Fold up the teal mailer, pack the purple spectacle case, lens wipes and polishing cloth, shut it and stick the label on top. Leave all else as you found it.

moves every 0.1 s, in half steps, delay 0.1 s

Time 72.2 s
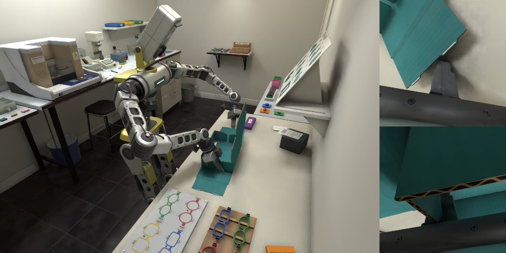C529 R538680467549587489536492593002e457615428 L565680560490580441480556580000e524609640

R496522501491500507500 L493460479498502500500
R495522503489500506500 L491436468497514491500
R496522501493500505500 L489424458497524481500
R496522501497500504500 L485420447500530476500
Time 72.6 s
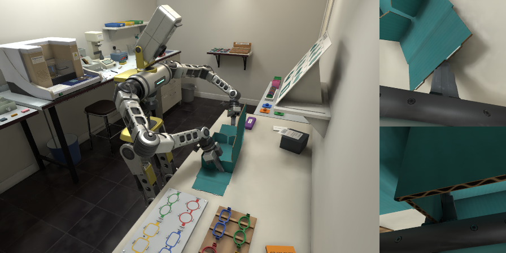C529 R538680467546587483536499593002e460616430 L563670555490580441488558581000e525606640

L481422434504534474500
L477432419519536469500e544466444
L472444410534534465500
L470460410540526468500
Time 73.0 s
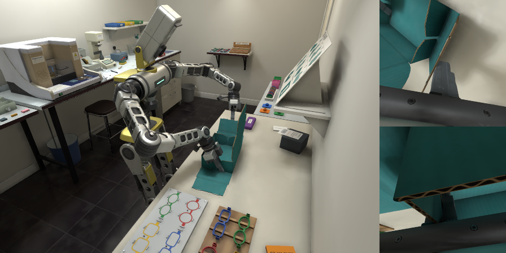C529 R538680467546587482536500593002e460615430 L559654540494587451521549585000e533599629

L473478416539520474525
L480496440529510483500
L488512464520502489540
L493524481514498486525
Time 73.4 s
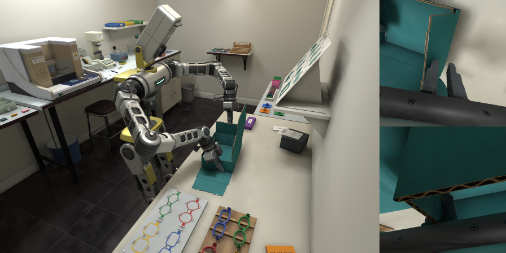C529 R538680467546587483536500593002e460615430 L554650526505596473537524590025e540595612

L494530485511496480522
L496536487508496475500e505496472
Re502502502 L498538489508496477500e505502470
L501540494510496479500
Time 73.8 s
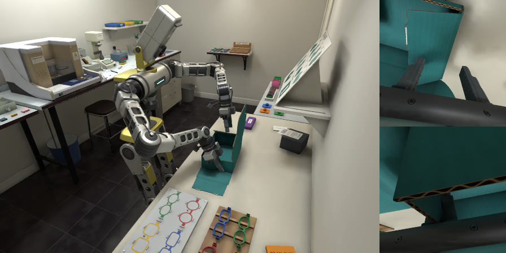C529 R538680467546587482536500593002e461616430 L552656522522596482537509592062e542594602

L505540493508496479496
L506546487503498480500
L507544483497498483494
L510544488494500485500
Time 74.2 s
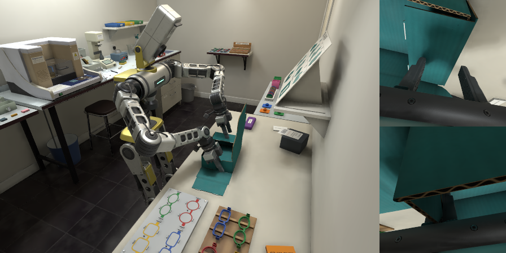C529 R538680467546587482536500593002e461615430 L552664519536592486536500593052e542599596

L513540496494500485491
L512538502
L513538504500500498493
L513526506e500504502
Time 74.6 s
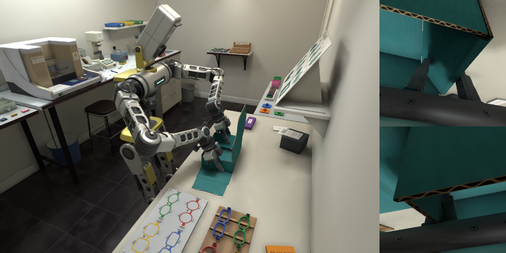C529 R538680467546587482536500593002e461615430 L554671519544588483535501594043e541603596

L512520504500500500505
L509524497
L509530493500500500503
L505522495
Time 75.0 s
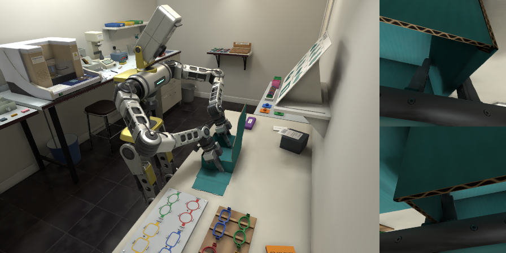C529 R538680467546587482536500593002e461615430 L556676519544588483535501594042e541604596

L504508501502500500479
L505502507
L505502509502500500490
L505502509502500500490
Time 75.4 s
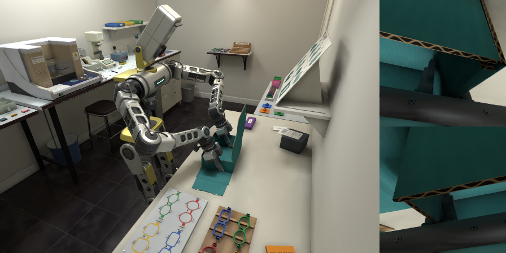C529 R538680467546587482536500593002e461615430 L557678520544588483535501594023e541606596

L507504509502500500490
L505504507502500500492
L503506505504498499493
L502510500502498500495
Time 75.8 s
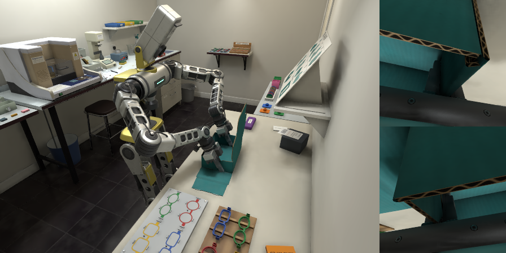C529 R538680467546587482536500593002e461615430 L557678521544588483536501593009e541605598

L500514500500500500497
L500522500
L498530502
L497538504
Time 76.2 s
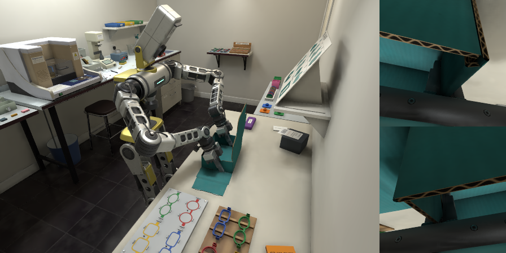C529 R538680467546587482536500593002e461615430 L557678521544588483536500593009e540606598

L495544505502498502508
L495546507
L497540506
hold
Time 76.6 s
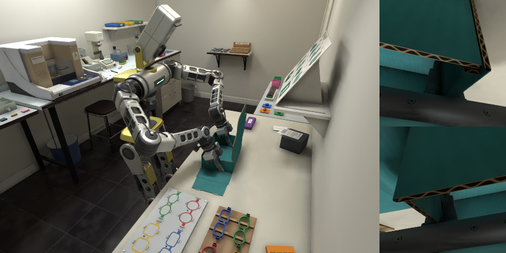C529 R538680467546587482536500593002e461615430 L557680521542589483536500593010e540606598

hold
hold
R498512502 L502518500499498496490e499506496
R503504505 L508504499e500498498
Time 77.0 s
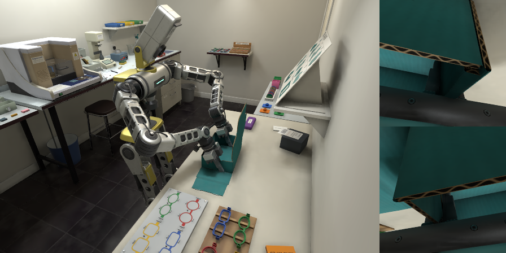C529 R538680467546587482536500593002e461615430 L557680521542589484536500593010e540606598

R520504513 L527500509e501496508
R542502525 L547500520e501492520
R552504531 L559500526
R548502528502498502530 L555500525
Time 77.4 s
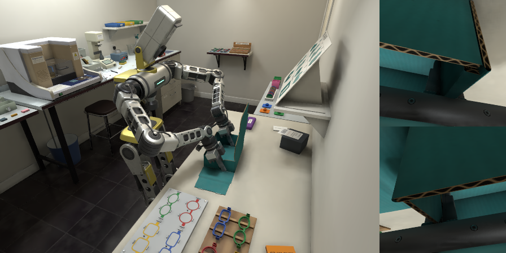C529 R544680470546587482536500593002e467616434 L563680524542589484536500593009e541604601

R527500519 L534504516
R507490509 L513510506
R485450508
R468408507502500502490 L500510500
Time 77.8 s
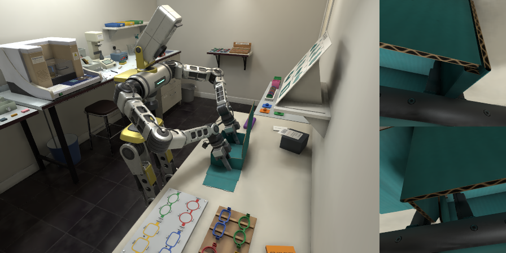C529 R549679473545587483535500594032e471616437 L568680527542589484535500594009e540604603

R461400489513498508500
R461420465526494514487
R464456437537494518500
R467486419547498522500
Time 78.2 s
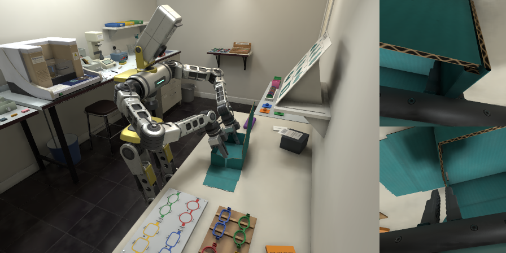C529 R540659469539592496533490594010e460605426 L568680527542589484535500594009e540604603

R468508414550510518500 L500510500494500497500
R467520416549524512497 L500510500492500499500
R467526419547532512500 L500510500490500498500
R467528419546532514495 L500510500490500498500
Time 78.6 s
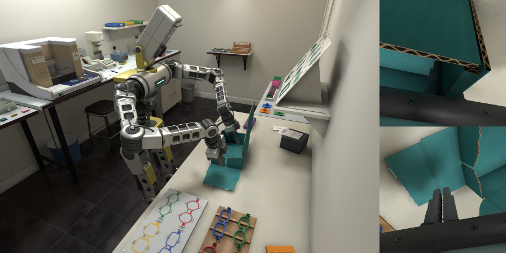C529 R533661451530592525545463581004e445606421 L568680527541589481535503594009e540604605

R469528420547532512500 L500510500490500498500
R470536424543532511500 L500510500490500498500
R480568450531524509500
R493592483519514505500
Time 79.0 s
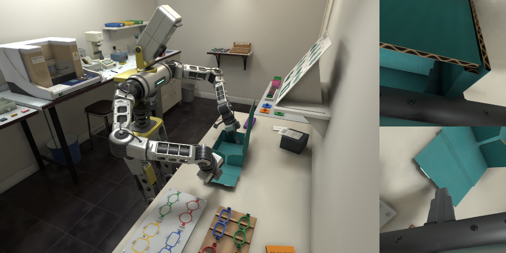C529 R526669434531583547565446553000e440611421 L568680527539589476535509593009e540605607

R506568515510506504500
R514526535
R517504541
R514498535 L500510500499500496500
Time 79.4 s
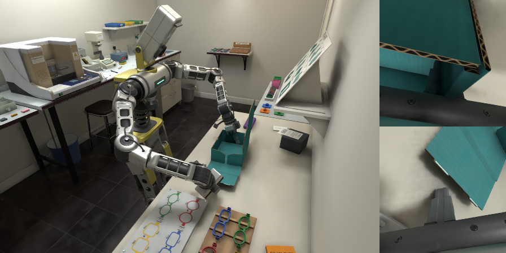C529 R528680438531580551568444546000e443615423 L568680527539589476535509593009e540605607

R508480524 L500512500503500492500
R507460517498498498500 L500510500510500491500
R514438527495486491500 L500510498510500489500
R518424537490474484500 L500510498508500491500
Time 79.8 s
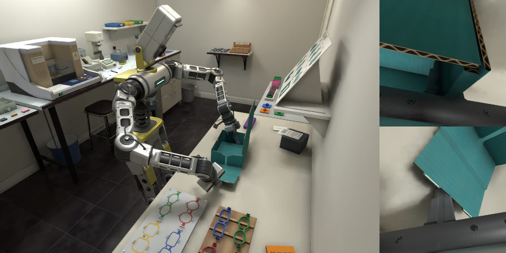C529 R529676442531580550568444547000e442614423 L568680528541589480535505593009e540604605

R524418551485468481500
R528422561479466482500e527470498
R534432575465466490500e552462505
R539444583452468498500e576462517
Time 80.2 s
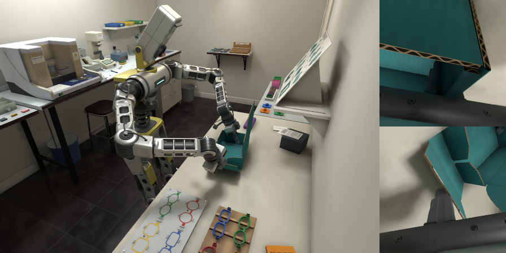C529 R535657454530583546546445570000e448606422 L568680527542589484535501594009e540604603

R539460585449472504500
R535476581455478505525
R523496559466490507500
R513512535477500506540
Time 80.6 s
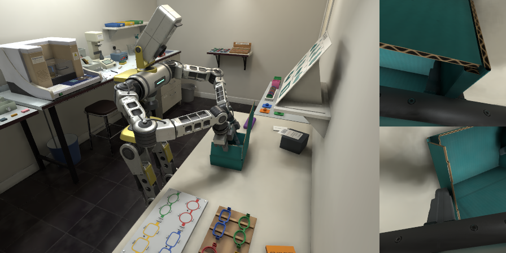C529 R542650472522596519531474591015e467600429 L568680527542589484535500594009e540604603

R507524519480502499525
R506530515479502490522
R504534513478504488500
R504536511480504489500
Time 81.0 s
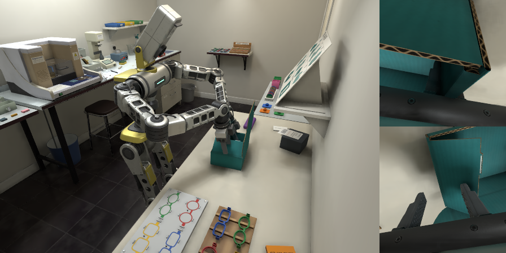C529 R543654475523597505533487594061e471600432 L568680527542589484535501593009e540604603

R505540507479504490500
R508542503482504489497
R512544504486502488500
R515544507490502486492
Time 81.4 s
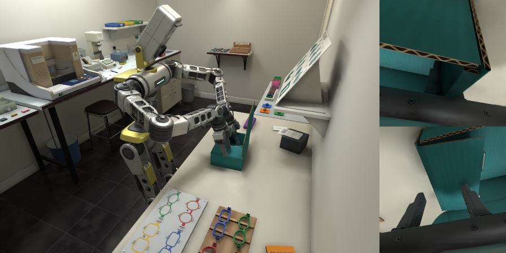C529 R545662478533594488535499594059e474604435 L568680527542589484535500594009e540604603

R514544502492500485500
R509544495494500485492
R506540489
R506532487498500498493
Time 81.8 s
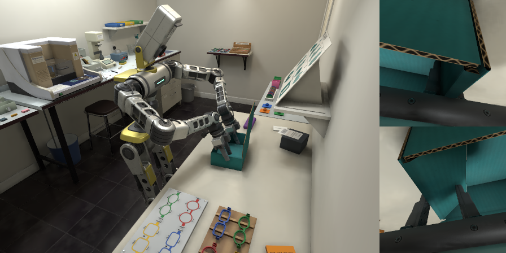C529 R547671478543589484535500594044e474609436 L568680527542589484535500594009e540604603

R504524487
R504520490500500500504
R507524495
R510528500
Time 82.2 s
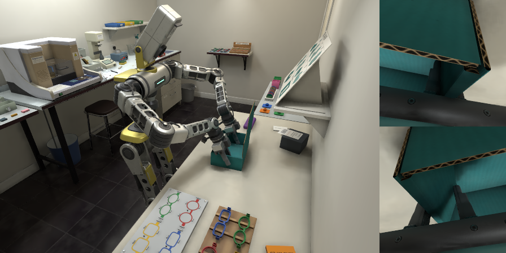C529 R548675476544588484535500594037e473610436 L568680528542589484535500594009e540604603

R506520501
R501508496500500500477
R497502491
R498500488498500500467
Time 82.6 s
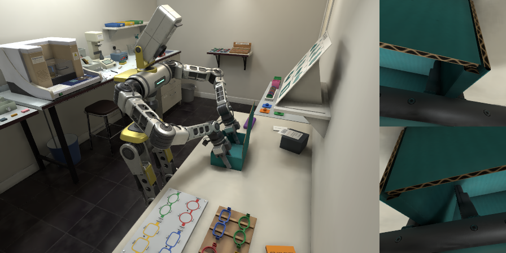C529 R549678476544588484535499594028e473612437 L568680527542589484535500594009e540604603

R498502489
R498502498 L499510496
R499502496
R499504496
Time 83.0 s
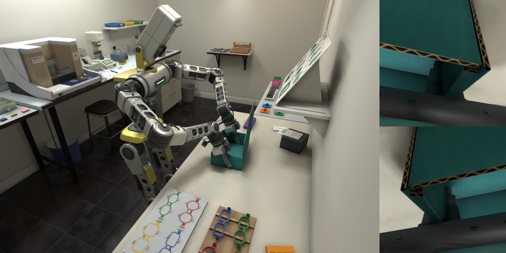C529 R548678474544588483535500594009e472611436 L569680528542589484535500594009e540604603

R501508496
R500514498
R498520498
R496528497
R492538497
R490544496
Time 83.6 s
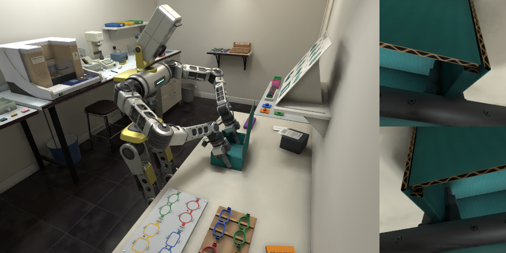C529 R548678474544588483535500594009e472611436 L568680528542589484535500594009e540604603

R490548496
R490548496500500502508
hold
hold
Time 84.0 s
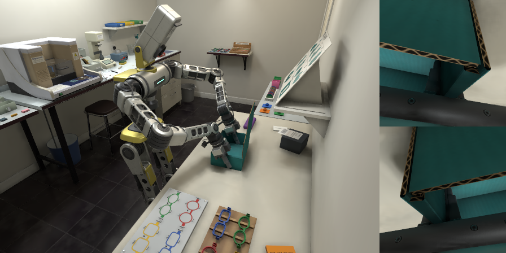C529 R548679474544588484535500594010e472612436 L568680528542589484535500594009e540604603

hold
hold
hold
R499516496498500498515 L501502496499500494515
R500490498498500498518 L499486496499500494518
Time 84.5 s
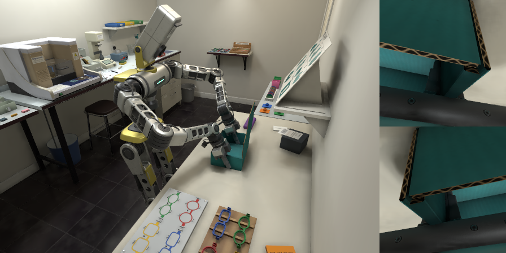C529 R547680474542590484535500594024e472612436 L568680528542589484535500594015e540604603

R489444502 L486444502e503468517
R472400512 L466404511499500496503e504448527
R450388522499500496500 L448390520498500498500e501442533
R438396520 L445406527498496502511e496454536
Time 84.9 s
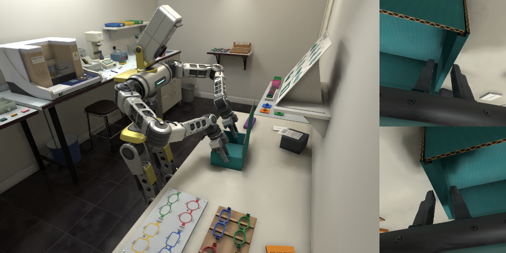C529 R541663476543589484535500594027e470605432 L562663530544588483535500594030e541595608

R428406496501500506500 L490442551492474513500e490474551
R420412470504500513503 L538476575486450526511e483490566
R410428455507500517500 L564496588483436532500e478502569
R399444447509500520500 L569498586485434530510e481502554
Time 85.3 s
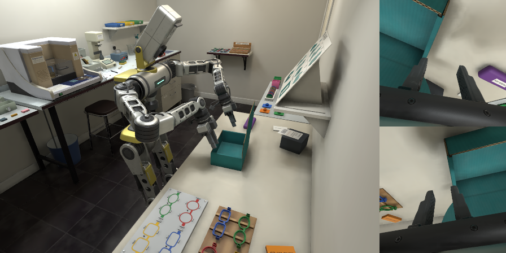C529 R524645472537592486535500593030e458595424 L566655544535593487504512599052e537592621

R388468441509500522500 L567500586487432528500e483500542
R385486438508500524500 L567500586489432529510e487500530
R387494439508502524500 L568502588491432527500
R392500443509500522500 L568504588496432526504
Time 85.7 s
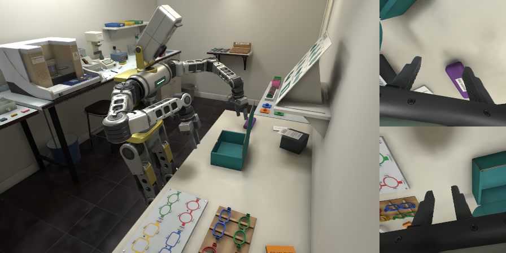C529 R501640459522597491536500593030e433591417 L581655563519598493452515587072e534592628

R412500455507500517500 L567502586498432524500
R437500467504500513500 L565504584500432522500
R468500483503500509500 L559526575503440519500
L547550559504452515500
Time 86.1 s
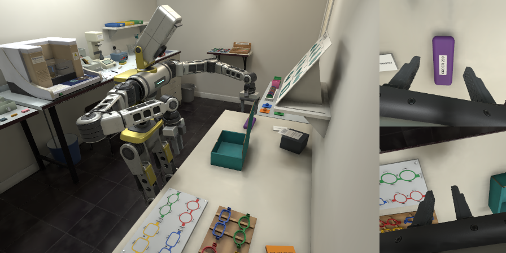C529 R487640451513599495536500593030e417591418 L595657580504600498415504553076e536594625

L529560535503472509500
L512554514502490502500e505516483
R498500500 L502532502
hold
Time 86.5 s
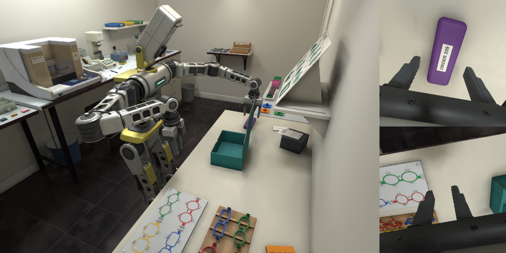C529 R487640451513599495536500593030e417590418 L598667585500600500409500542076e537598621

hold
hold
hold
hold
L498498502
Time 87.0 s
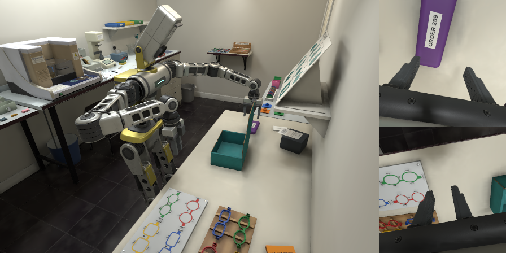C529 R486640451513599495536500593030e417590418 L598667585500600500409500542076e537598621

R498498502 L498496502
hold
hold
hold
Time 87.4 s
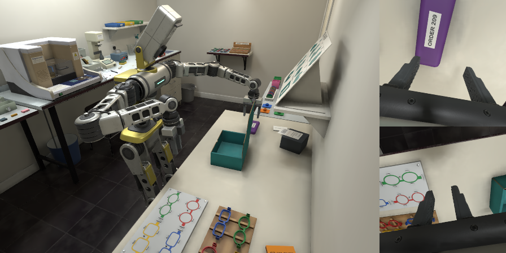C529 R486639452513599495536500593030e417590418 L598667585500600500409500542076e537598621

L506500466
L511500435
L510500429500502500500
L509500449
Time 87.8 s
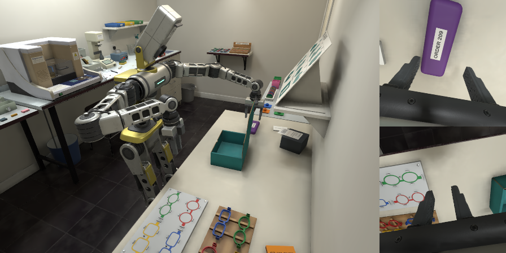C529 R486640451513599495536500593030e417590418 L600667575500600500410500543076e540599613

L505500472
hold
hold
hold
L500532500500500500495
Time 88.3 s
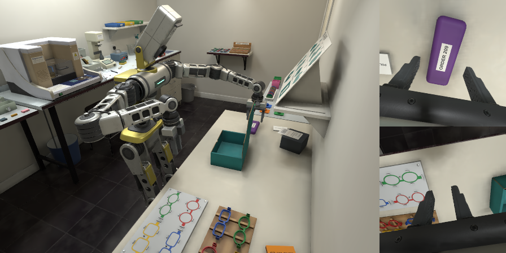C529 R486640451513599495536500593030e417590418 L600667571500600500410500543076e540599610

L500564498500500500493
L500568498
L502552500500500500495
R500500500 L500530500
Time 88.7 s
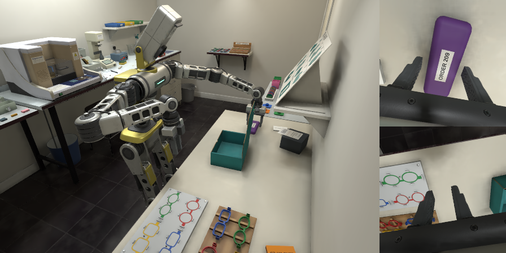C529 R486640451513599495536500593030e417590418 L600677571500600500410500543069e540604607

L500512500
hold
hold
L500500500500500500489
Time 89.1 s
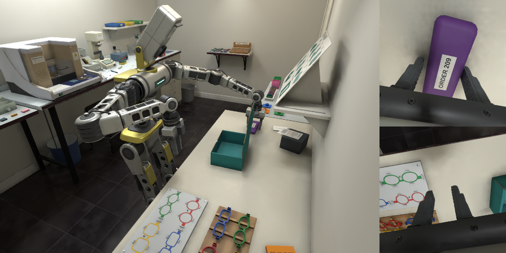C529 R486640451513599495536500593030e417590418 L600681571500600500410500543064e540606605

hold
L500494500500500500496
L500460500
L500420500e504456525
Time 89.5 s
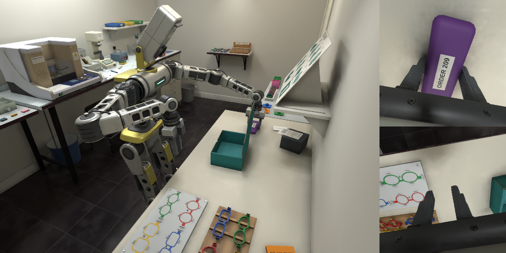C529 R486640451513599495536500593030e417590418 L600678571500600500410500543056e540605606

L500402500e502446527
L498406500e503452517
L500422500
L500442500
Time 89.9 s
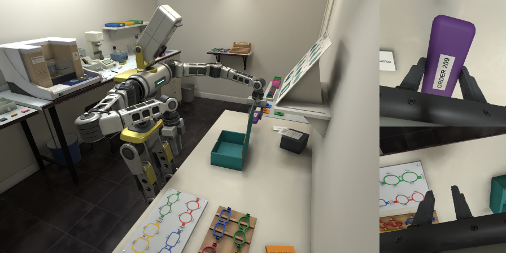C529 R486640451513599495536500593030e417590418 L600658571500600500410500543056e540595611

L500468500
hold
hold
hold
hold
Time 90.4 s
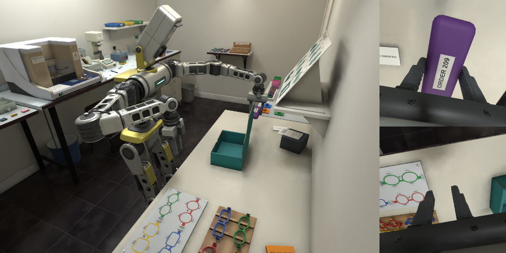C529 R486640451513599495536500593030e417590418 L600654571500600500410500543056e540593611

L456500487
L410500471
L386498465
L381498462e484490546
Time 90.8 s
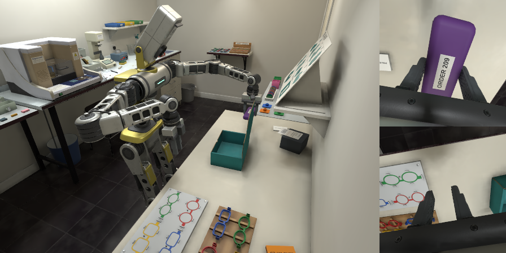C529 R486639452513599495536500593030e417590418 L585654566501600500410501543056e538593621

L384500454500498502500
L390498443
L410498422500498502500
L434500398500496502500
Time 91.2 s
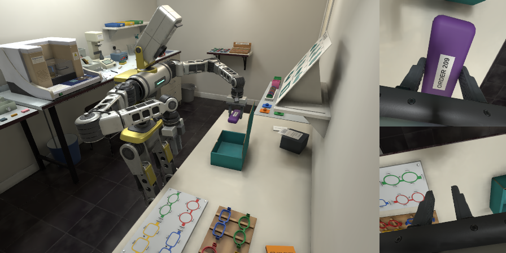C529 R486639452513599495536500593030e417591418 L562654554500600500409501542056e538592621

L453502383e526502405
L461500378500496500500e522496394
L465500381500494500500
L465502381
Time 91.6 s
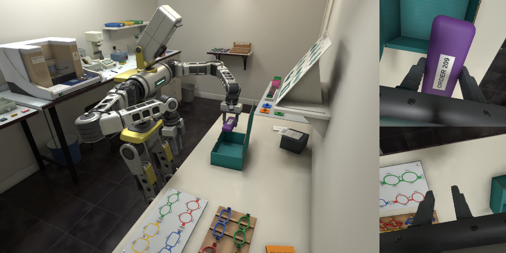C529 R486640451513599495536500593030e417590418 L554655531500600500408500539056e542592605

L467502383498496500500
L466502387498496500500
L473502408498496500500
L481502434e483500432
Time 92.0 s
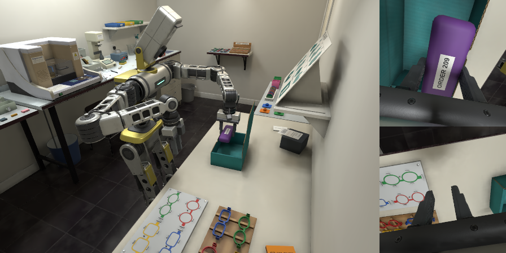C529 R486640451513599495536500593030e417591418 L546655505499600500407499536056e540595576

R500500500 L490500464e489496466
L496500487
hold
hold
